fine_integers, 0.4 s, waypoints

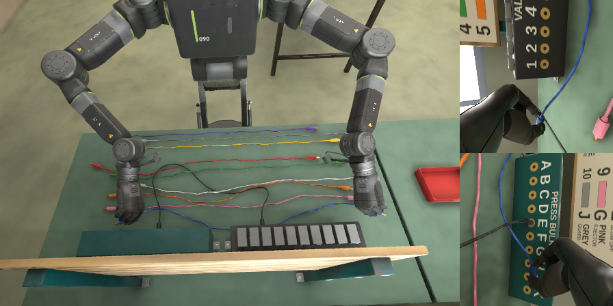R 631 -308 86, 43 -58 -69, 81 59 2, 3, tips 14 34 124, 16 59 125, 7 45 63, -10 42 56, -22 42 51. L 643 463 84, 34 64 -69, -89 45 -2, 2, tips 15 -34 124, 16 -57 126, 6 -45 62, -10 -43 56, -22 -41 51. Base. Camera 832 32 809, -50 -1 -87, 4 100 -3
63129,-30753,8558,10898,21145,-4453,254,1440,3445,12399,1579,5863,12480,684,4533,6300,-970,4249,5622,-2188,4170,5089,64263,46263,8409,-12606,20360,5115,242,1456,-3372,12443,1582,-5684,12597,629,-4543,6243,-967,-4296,5573,-2186,-4146,5098,0,0,0

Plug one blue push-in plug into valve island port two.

63192,-24415,9158,7972,22212,-3159,0,1583,4431,12104,1736,5035,12203,680,4541,6299,-982,4228,5637,-2121,4094,5134,64155,42539,9009,-9104,21814,3638,23,1652,-4706,11991,1778,-4405,12121,626,-4543,6228,-976,-4259,5576,-2149,-4135,5125,-23,-2,-2
